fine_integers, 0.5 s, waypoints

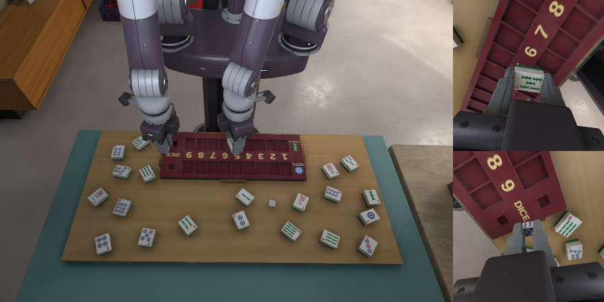R 369 -188 86, 1 -1 -100, 97 -26 1, 15. L 354 -2 86, 1 -1 -100, -94 -33 0, 39. Base. Camera 800 -38 710, -56 2 -83, -1 100 3
36874,-18762,8619,24872,19028,43,1491,35397,-184,8568,25601,-18169,177,3891,0,0,0

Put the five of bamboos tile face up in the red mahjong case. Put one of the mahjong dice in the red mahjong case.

32636,-17316,7987,22242,22233,94,0,32547,854,7950,22226,-22181,108,2905,-11,10,0
